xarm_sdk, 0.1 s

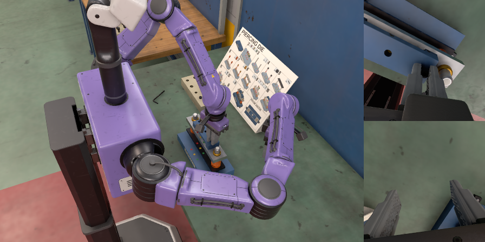R 540 -140 153, 0 0 -100, -81 -59 0, 72. L 357 -32 167, 0 0 -100, 33 -94 0, 11. Base. Camera -37 -735 1077, 26 65 -71, 93 -37 -1
right.set_servo_cartesian([540.2, -139.6, 153.4, -179.9, 0.1, -53.9])
right.set_gripper_position(650)
left.set_servo_cartesian([357.4, -32.5, 166.9, -179.8, -0.3, 19.3])
left.set_gripper_position(104)
base.move(0.0, 0.0, 0.0)

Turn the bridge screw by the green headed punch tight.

right.set_servo_cartesian([540.8, -139.7, 153.0, -179.9, 0.1, -53.9])
left.set_servo_cartesian([359.2, -33.1, 166.8, -179.7, 0.2, -22.6])
left.set_gripper_position(0)
